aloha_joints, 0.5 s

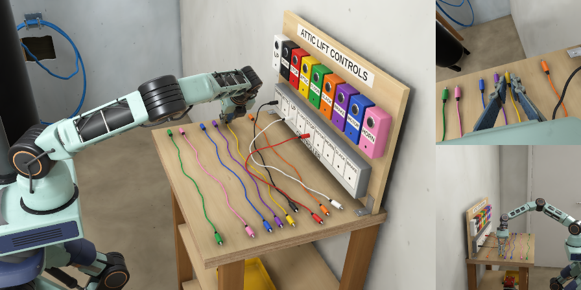R joints 27 62 63 78 -17 54 -70, 618 238 36, 0 62 -78, 100 0 0, 12. Torso joints 268. Base. Camera 159 -1032 823, 27 79 -55, 95 -32 0
[0.478, 1.074, 1.093, 1.357, -0.301, 0.935, -1.221, 0.09, 0.268, 0.000, 0.000, 0.000]

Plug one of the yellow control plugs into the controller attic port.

[0.590, 0.820, 1.090, 1.575, -0.209, 0.730, -0.938, 0.00, 0.268, 0.000, 0.000, 0.000]
